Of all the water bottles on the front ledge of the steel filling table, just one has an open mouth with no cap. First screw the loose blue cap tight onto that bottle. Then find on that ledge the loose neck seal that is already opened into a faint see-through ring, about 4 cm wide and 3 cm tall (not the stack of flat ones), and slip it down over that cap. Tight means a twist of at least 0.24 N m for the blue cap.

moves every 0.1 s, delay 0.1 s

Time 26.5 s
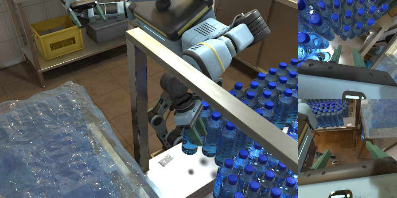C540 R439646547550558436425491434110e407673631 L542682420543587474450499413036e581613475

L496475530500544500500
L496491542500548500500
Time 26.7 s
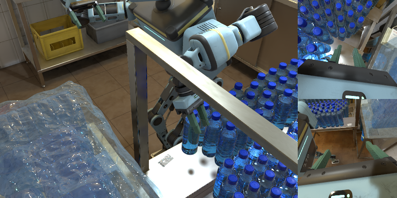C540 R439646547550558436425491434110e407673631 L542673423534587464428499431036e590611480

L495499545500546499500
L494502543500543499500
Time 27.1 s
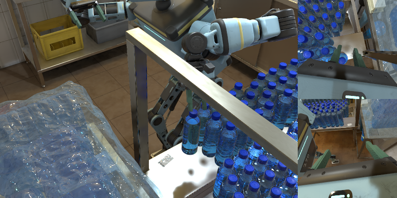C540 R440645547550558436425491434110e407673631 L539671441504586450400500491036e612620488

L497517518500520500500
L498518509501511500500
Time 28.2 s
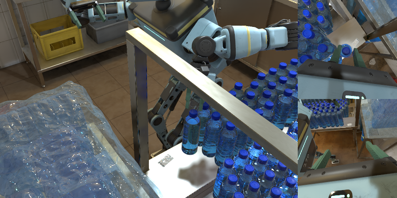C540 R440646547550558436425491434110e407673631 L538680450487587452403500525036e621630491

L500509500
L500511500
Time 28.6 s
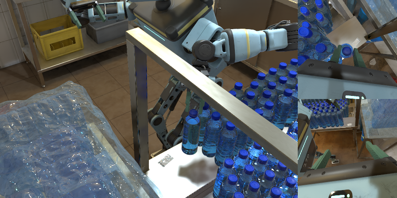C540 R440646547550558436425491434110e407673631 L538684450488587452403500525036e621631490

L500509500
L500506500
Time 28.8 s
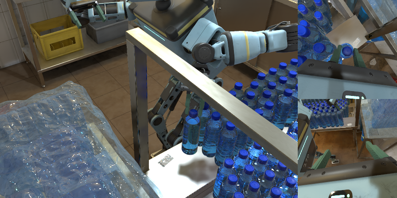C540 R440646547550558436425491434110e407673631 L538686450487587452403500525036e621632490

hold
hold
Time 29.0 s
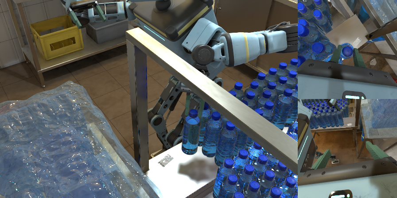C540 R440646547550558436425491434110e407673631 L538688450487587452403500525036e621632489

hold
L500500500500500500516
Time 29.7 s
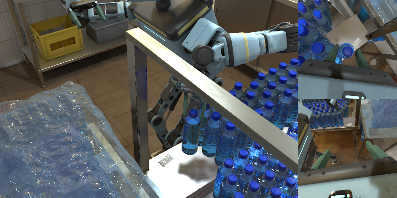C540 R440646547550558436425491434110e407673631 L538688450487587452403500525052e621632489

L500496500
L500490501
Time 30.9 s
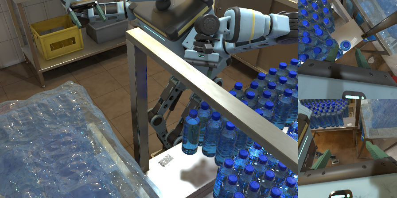C540 R440646547550558436425491434110e407673631 L540663457488587452403500525052e623626497

hold
hold
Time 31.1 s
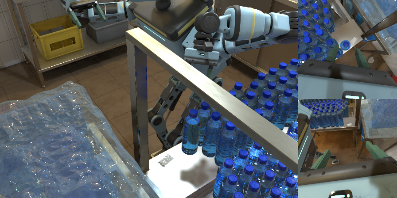C540 R440646547550558436425491434110e407673631 L540662458488587452403500525052e622626497

hold
hold
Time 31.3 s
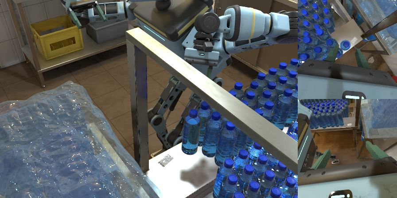C540 R440646547550558436425491434110e407673631 L540662458488587452403500525052e622626497

hold
hold
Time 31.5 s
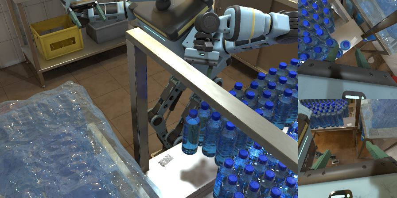C540 R440646547550558436425491434110e407673631 L540662458488587452403500525052e622626497

hold
hold
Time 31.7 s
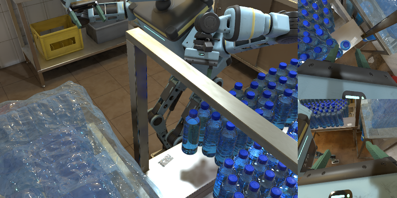C540 R440646547550558436425491434110e407673631 L540662458488587452403500525052e622626497

done
